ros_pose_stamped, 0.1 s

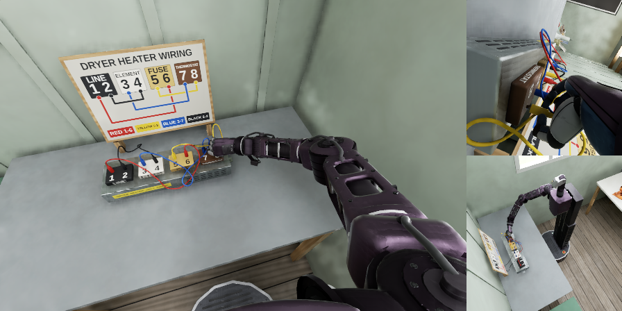R 628 -79 925, 86 26 -45, -26 96 6, 2, tips 15 28 90, 17 48 92, 5 38 53, -9 36 47, -18 35 43. Base. Head -15 53. Camera 122 -21 1522, 58 -15 -80, -26 -97 0
pose: {position: {x: 0.6280, y: -0.0787, z: 0.9253}, orientation: {x: -0.097, y: 0.845, z: 0.092, w: 0.518}}
gripper: {position: 0.0019}
thumb: {thumb_x: 0.0147, thumb_y: 0.0283, thumb_z: 0.0896}
index: {index_x: 0.0168, index_y: 0.0482, index_z: 0.0917}
middle: {middle_x: 0.0050, middle_y: 0.0375, middle_z: 0.0528}
ring: {ring_x: -0.0086, ring_y: 0.0359, ring_z: 0.0474}
little: {little_x: -0.0182, little_y: 0.0350, little_z: 0.0430}
base: {forward: 0.0000, left: 0.0000, turn_left: 0.000}
head: {pan: -0.260, tilt: 0.923}

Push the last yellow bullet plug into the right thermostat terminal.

pose: {position: {x: 0.6285, y: -0.0796, z: 0.9199}, orientation: {x: -0.094, y: 0.844, z: 0.098, w: 0.518}}
gripper: {position: 0.0000}
thumb: {thumb_x: 0.0177, thumb_y: 0.0433, thumb_z: 0.0816}
index: {index_x: 0.0188, index_y: 0.0332, index_z: 0.0827}
middle: {middle_x: 0.0050, middle_y: 0.0373, middle_z: 0.0534}
ring: {ring_x: -0.0088, ring_y: 0.0355, ring_z: 0.0472}
little: {little_x: -0.0178, little_y: 0.0350, little_z: 0.0429}
